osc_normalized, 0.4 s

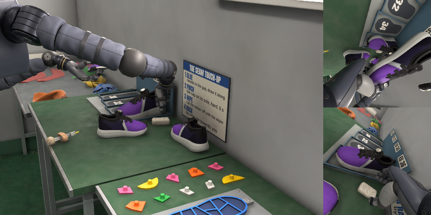R 596 -345 948, 0 0 -100, 72 70 0, 56, tips 15 11 125, 21 82 125, 4 82 125, -12 83 121, -28 85 109. L 481 -95 1114, 44 -83 35, -8 35 93, 20, tips 14 -30 123, 20 -66 125, 3 -63 125, -12 -58 121, -28 -88 110. Base. Camera -666 -1238 1504, 77 54 -34, 57 -82 0

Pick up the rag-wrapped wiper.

[-0.001, 0.001, -0.047, 0.003, 0.004, -0.015, -0.18, 0.000, 0.000, 0.000, 0.000, 0.000, 0.000, 0.000, 0.000, 0.000, 0.000, 0.000, 0.000, 0.000, 0.000, 0.000, 0.000, 0.000, 0.000, 0.000, 0.000, 0.000, 0.90, 0.000, 0.000, 0.000, 0.000, 0.000, 0.000, 0.000, 0.000, 0.000, 0.005, 0.010, -0.006, 0.000, 0.000, 0.000, 0.000, 0.000, 0.000]
